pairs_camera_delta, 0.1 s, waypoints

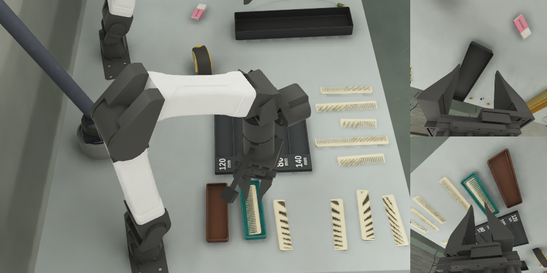R 95 118 1254, 7 65 75, -94 -20 26, 25. L 91 -360 1587, 7 66 75, -24 -72 66, 75. Camera 1110, -6 -64 -76

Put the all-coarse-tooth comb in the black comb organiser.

R: position x=+1 y=+6 z=+20 rotation rx=-0.6 ry=-7.4 rz=-8.8 grip=+1
